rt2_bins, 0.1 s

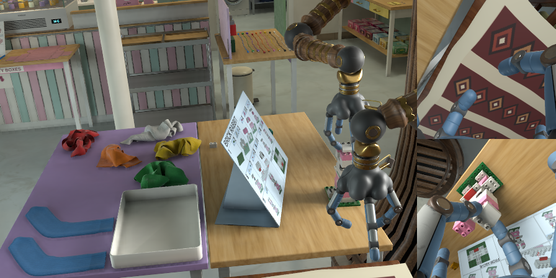R 377 344 218, 0 0 -100, 100 -7 0, 26, tips 0 -22 178, 116 0 177, 0 23 178, -116 0 177. L 452 706 158, 0 0 -100, -99 15 0, 53, tips 0 36 166, 146 0 158, 0 -36 166, -146 0 158. Base. Camera 858 1739 909, -2 -91 -41, -99 6 -8

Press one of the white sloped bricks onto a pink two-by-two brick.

0 128 128 126 126 129 128 242 128 129 127 127 128 129 128 127 126 129 128 129 128 128 128 128 128 128 186 128 128 128 128 128 128 128 128 128 128 128 128 128 128 128
